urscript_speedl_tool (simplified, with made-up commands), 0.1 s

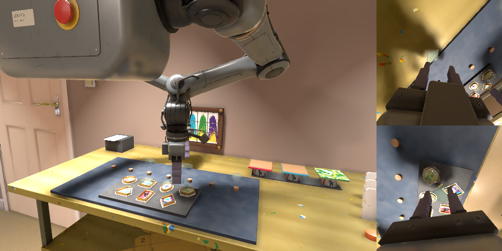R -32 297 641, 0 100 0, 4 0 -100, 40. L -9 314 907, 9 97 -23, 23 -24 -94, 46. Base. Camera 387, 0 20 98, 100 -2 0

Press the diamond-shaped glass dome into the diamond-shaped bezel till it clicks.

right: speedl(in_tool([-0.238, -0.012, 0.011, -0.01, -0.03, 0.47]), a=5)
right: rq_move(174)
left: speedl(in_tool([0.028, -0.056, 0.052, -0.18, 0.04, -0.37]), a=5)
left: rq_move(130)
set_base([0.000, 0.000, 0.00])
